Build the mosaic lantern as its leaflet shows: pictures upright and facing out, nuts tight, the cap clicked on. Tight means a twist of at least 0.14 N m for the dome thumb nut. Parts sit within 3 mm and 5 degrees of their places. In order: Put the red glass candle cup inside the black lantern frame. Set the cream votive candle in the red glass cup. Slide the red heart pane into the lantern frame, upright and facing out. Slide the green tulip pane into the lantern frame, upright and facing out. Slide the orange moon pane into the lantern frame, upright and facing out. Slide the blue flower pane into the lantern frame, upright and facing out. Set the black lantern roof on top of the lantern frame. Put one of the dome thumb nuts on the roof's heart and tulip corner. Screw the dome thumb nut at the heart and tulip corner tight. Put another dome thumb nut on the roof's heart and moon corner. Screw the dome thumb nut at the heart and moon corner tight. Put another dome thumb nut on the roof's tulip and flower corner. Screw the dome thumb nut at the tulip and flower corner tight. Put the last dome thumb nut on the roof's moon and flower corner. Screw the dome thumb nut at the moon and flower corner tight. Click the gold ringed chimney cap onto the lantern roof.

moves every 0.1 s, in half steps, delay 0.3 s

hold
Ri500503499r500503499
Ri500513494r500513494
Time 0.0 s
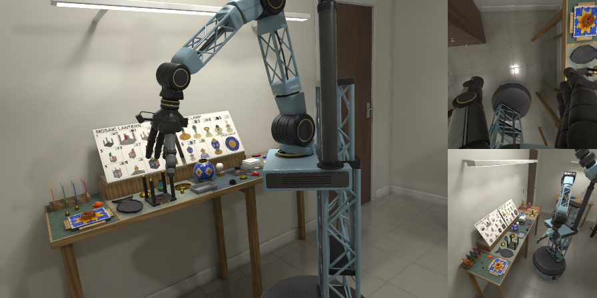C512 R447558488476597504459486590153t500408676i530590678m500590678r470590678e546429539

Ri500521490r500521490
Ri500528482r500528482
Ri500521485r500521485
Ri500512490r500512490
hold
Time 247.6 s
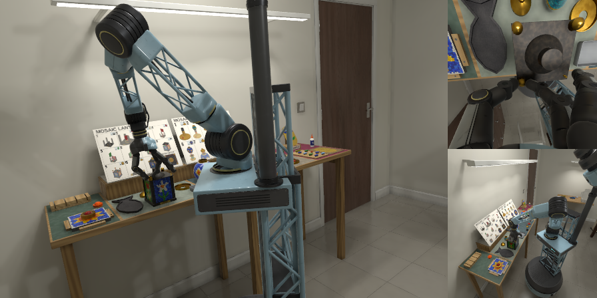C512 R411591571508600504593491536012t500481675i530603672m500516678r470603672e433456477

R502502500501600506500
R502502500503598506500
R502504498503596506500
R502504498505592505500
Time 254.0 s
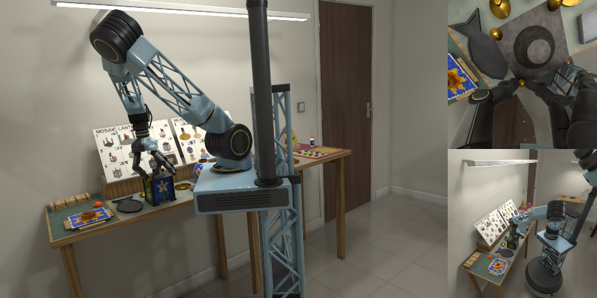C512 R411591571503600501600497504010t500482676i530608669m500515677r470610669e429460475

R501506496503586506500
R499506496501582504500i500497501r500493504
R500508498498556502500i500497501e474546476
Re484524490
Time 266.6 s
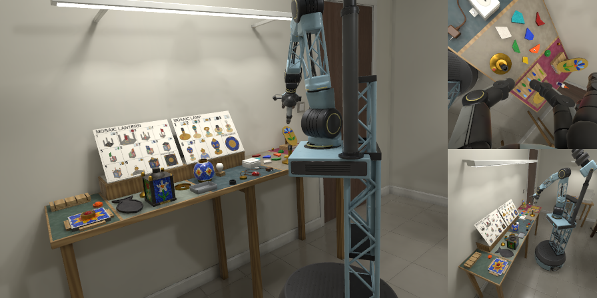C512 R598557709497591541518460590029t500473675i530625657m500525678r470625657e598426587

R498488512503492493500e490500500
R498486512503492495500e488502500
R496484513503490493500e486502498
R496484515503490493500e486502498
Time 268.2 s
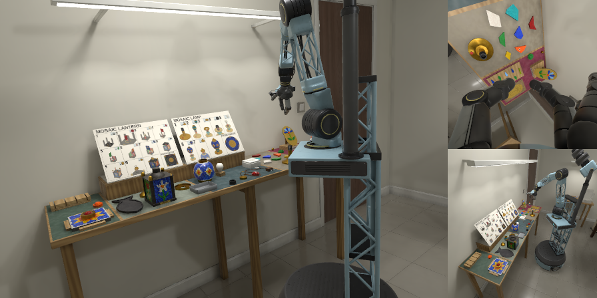C512 R595544723503587549479452585029t500473675i530625657m500525678r470625657e585428587

R492486524502482486500e477506510
R492490526502482486500e478506512
R490490526502482486500e476506514
R488492524502482486500e476508516
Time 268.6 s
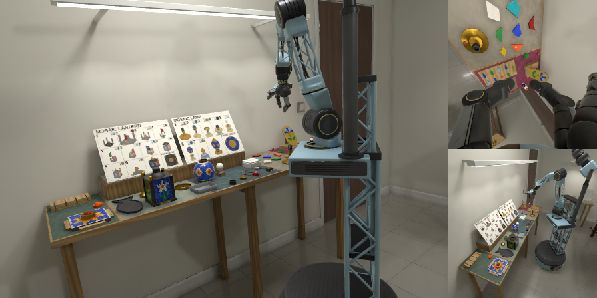C512 R593541727505586550464455581029t500473675i530625657m500525678r470625657e580429589

R488492524500480486500e479508518
R488494526500480486500e477508520
R488498528500480486500e479508522
R486500529499480484500e479510524
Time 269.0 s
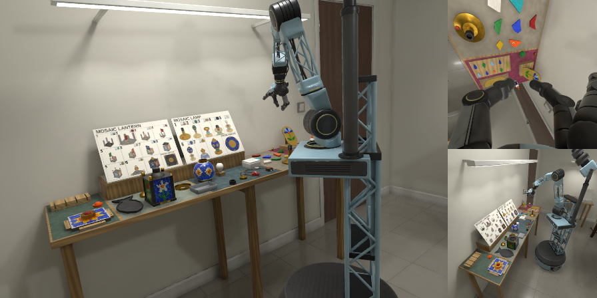C512 R591539733507585552447459575029t500473675i530625657m500525678r470625657e575431592

R488502526497480484500e480510526
R486504529498480486500e482510527
R488506528498480486500e482510529
R489508530498480486500e482512529
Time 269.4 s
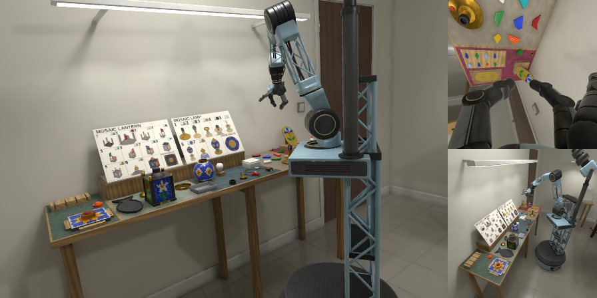C512 R588539739509585552432467566029t500473675i530625657m500525678r470625657e570433597

R488512528496480486500e485512531
R489514530496478486500e487512532
R489516530496478486500
R491518530496478486500
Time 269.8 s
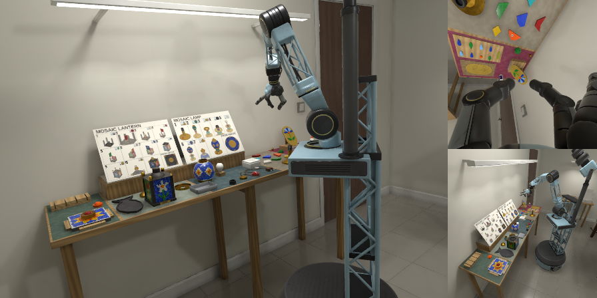C512 R585540745511585551420477555029t500473675i530625657m500525678r470625657e566435603

R490520528494478489500
R491522530494478489500
R493524530494480489500e490516538
R491526530494480491500e490516538
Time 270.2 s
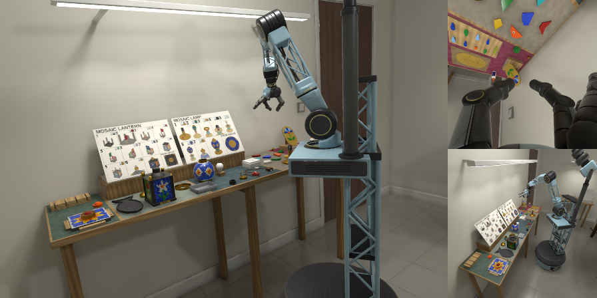C512 R583545752511586549410488542029t500473675i530625657m500525678r470625657e563438611

R492528528494478491500
R494528527494478491500
R494530527493478493500
R494530527493478493500
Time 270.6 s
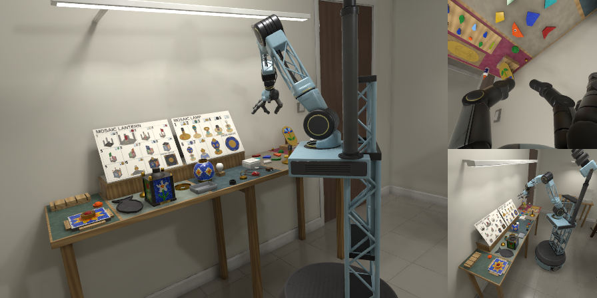C512 R581550758511588546404497528029t500473675i530625657m500525678r470625657e561441620

R498532527495480493500
R496532525495480495500
R496532525493480495500
R500532524493480495500
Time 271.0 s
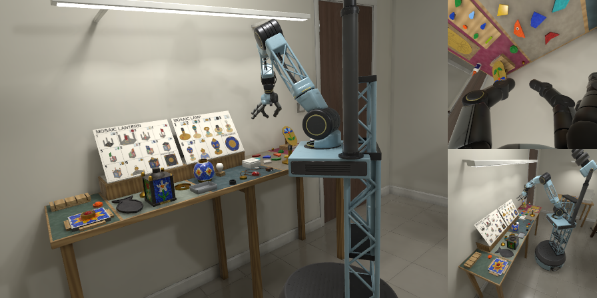C512 R580557764509590543401505511029t500473675i530625657m500525678r470625657e562445629

R498532525495480497500
R498532523496480499500
R500532522496480499500
R501532522496482499500
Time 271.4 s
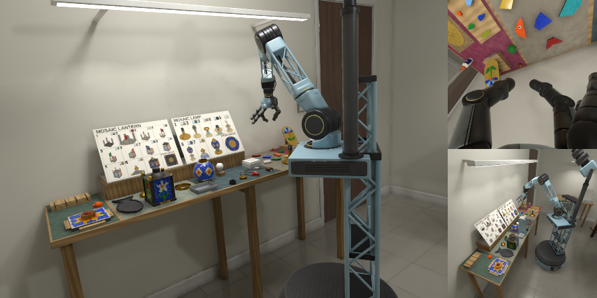C512 R579564769507592540400509496029t500473675i530625657m500525678r470625657e564448638

R501528520496482499500
R501528518496482499500
R501528520496484501500
R501528518496484501500
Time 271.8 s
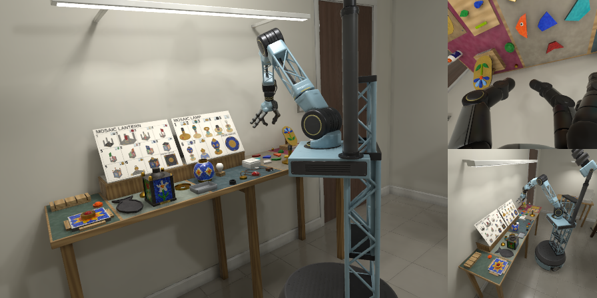C512 R579571774503593537402510482029t500473675i530625657m500525678r470625657e567451646

R503526516496484501500
R503524518498484502500
R503522518498486502500
R503522516498486502500
